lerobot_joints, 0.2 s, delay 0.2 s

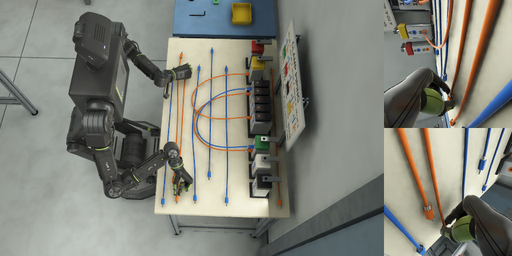R joints 3 35 -21 119 -11 -106 -10, 348 -391 21, -29 -79 -54, 88 1 -48, 0, tips 14 35 126, 16 53 126, 6 44 67, -10 42 59, -21 41 54. L joints -5 28 -39 123 -45 -97 18, 348 289 12, 3 79 -61, -100 1 -4, 2, tips 14 -34 125, 16 -60 126, 7 -43 74, -10 -41 66, -21 -39 59. Torso joints 451. Base. Camera 449 -786 1607, -3 42 -91, 100 4 -1
{"right_j1.pos": 3.1, "right_j2.pos": 35.3, "right_j3.pos": -21.2, "right_j4.pos": 119.0, "right_j5.pos": -10.6, "right_j6.pos": -106.5, "right_j7.pos": -9.6, "right_grip.pos": 0, "right_thumb_x.pos": 14.5, "right_thumb_y.pos": 35.1, "right_thumb_z.pos": 125.8, "right_index_x.pos": 16.4, "right_index_y.pos": 53.4, "right_index_z.pos": 126.0, "right_middle_x.pos": 6.3, "right_middle_y.pos": 44.0, "right_middle_z.pos": 66.5, "right_ring_x.pos": -9.8, "right_ring_y.pos": 41.8, "right_ring_z.pos": 59.3, "right_little_x.pos": -21.4, "right_little_y.pos": 40.9, "right_little_z.pos": 53.7, "left_j1.pos": -4.5, "left_j2.pos": 27.5, "left_j3.pos": -38.8, "left_j4.pos": 123.3, "left_j5.pos": -44.7, "left_j6.pos": -96.7, "left_j7.pos": 18.0, "left_grip.pos": 2, "left_thumb_x.pos": 14.4, "left_thumb_y.pos": -34.3, "left_thumb_z.pos": 125.1, "left_index_x.pos": 15.5, "left_index_y.pos": -60.1, "left_index_z.pos": 125.8, "left_middle_x.pos": 6.6, "left_middle_y.pos": -43.2, "left_middle_z.pos": 74.2, "left_ring_x.pos": -9.6, "left_ring_y.pos": -40.5, "left_ring_z.pos": 66.1, "left_little_x.pos": -21.3, "left_little_y.pos": -39.2, "left_little_z.pos": 59.5, "t1.pos": 451.1, "forward.pos": 0.0, "left.pos": 0.0, "turn_left.pos": 0.0}

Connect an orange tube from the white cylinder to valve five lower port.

{"right_j1.pos": -0.2, "right_j2.pos": 35.9, "right_j3.pos": -20.5, "right_j4.pos": 120.9, "right_j5.pos": -13.0, "right_j6.pos": -102.4, "right_j7.pos": -5.7, "right_grip.pos": 16, "right_thumb_x.pos": 14.6, "right_thumb_y.pos": 26.1, "right_thumb_z.pos": 123.7, "right_index_x.pos": 14.5, "right_index_y.pos": 69.0, "right_index_z.pos": 125.2, "right_middle_x.pos": 6.3, "right_middle_y.pos": 43.6, "right_middle_z.pos": 74.4, "right_ring_x.pos": -9.7, "right_ring_y.pos": 41.6, "right_ring_z.pos": 64.0, "right_little_x.pos": -20.6, "right_little_y.pos": 40.1, "right_little_z.pos": 57.5, "left_j1.pos": -4.5, "left_j2.pos": 27.6, "left_j3.pos": -38.7, "left_j4.pos": 123.2, "left_j5.pos": -44.7, "left_j6.pos": -96.6, "left_j7.pos": 18.1, "left_grip.pos": 0, "left_thumb_x.pos": 15.4, "left_thumb_y.pos": -41.3, "left_thumb_z.pos": 123.1, "left_index_x.pos": 16.5, "left_index_y.pos": -55.1, "left_index_z.pos": 123.8, "left_middle_x.pos": 6.7, "left_middle_y.pos": -43.4, "left_middle_z.pos": 69.0, "left_ring_x.pos": -9.6, "left_ring_y.pos": -40.5, "left_ring_z.pos": 60.8, "left_little_x.pos": -20.3, "left_little_y.pos": -39.2, "left_little_z.pos": 55.2, "t1.pos": 451.1, "forward.pos": 0.0, "left.pos": 0.0, "turn_left.pos": 0.0}
